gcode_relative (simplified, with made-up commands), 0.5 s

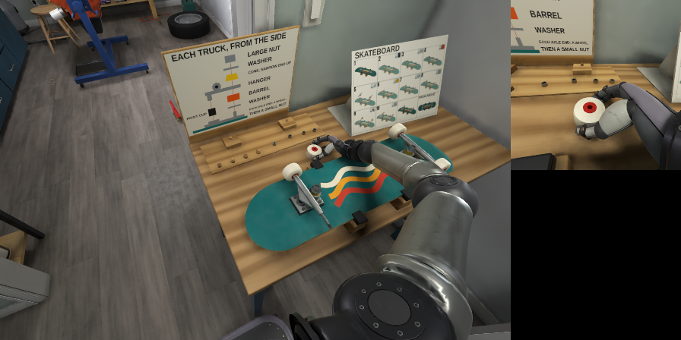R 543 -467 20, 35 62 -70, 87 -50 0, 48, tips 13 7 105, 20 68 106, 5 69 105, -8 34 54. Base. Head -25 52. Camera 119 -35 635, 56 -26 -79, -42 -91 0

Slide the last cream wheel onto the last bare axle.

G91 G1 X-0.1 Y-0.7 Z61.4 A0.0 B0.0 C0.0 S33.3
M100 (index) 0.0 -1.7 0.1
M100 (middle) 0.0 -1.3 0.0
M100 (ring) 0.0 0.0 -1.5
